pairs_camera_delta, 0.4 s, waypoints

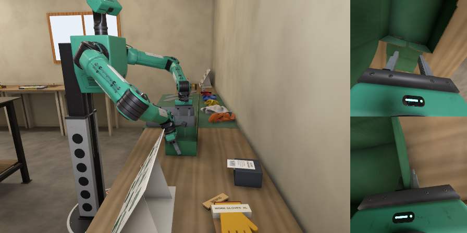R 22 193 1288, 38 90 22, -12 28 -95, 9. L 57 10 1530, 2 96 27, -100 1 4, 53. Base. Camera 569, -2 -96 -28

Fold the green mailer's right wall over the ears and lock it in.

R: position x=-5 y=+13 z=-33 rotation rx=-0.2 ry=+0.1 rz=-0.6 grip=-9 | L: position x=-7 y=+1 z=+35 rotation rx=-3.9 ry=-31.6 rz=-7.1 grip=-53 | base forward=+0 left=+0 turn_left=+0.0
